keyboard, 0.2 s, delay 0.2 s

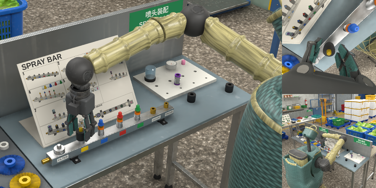R -159 958 1264, -1 100 0, 90 1 -43, 53. Base. Camera 1050, 2 54 84, 100 -4 0

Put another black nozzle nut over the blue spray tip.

> r9 x1
